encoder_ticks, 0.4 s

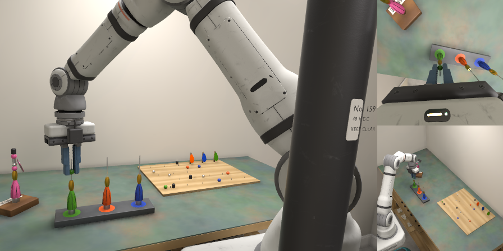R joints -42 33 94 0 53 22, 478 381 142, 0 -1 -100, 34 -94 1, 13. Torso joints 496. Base. Camera -245 342 376, 92 -36 -15, -35 -93 6
1565,2425,3121,2045,2652,2304,13,496,0,0,2048

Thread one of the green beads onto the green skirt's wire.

1565,2438,3130,2045,2629,2305,0,496,0,0,2048
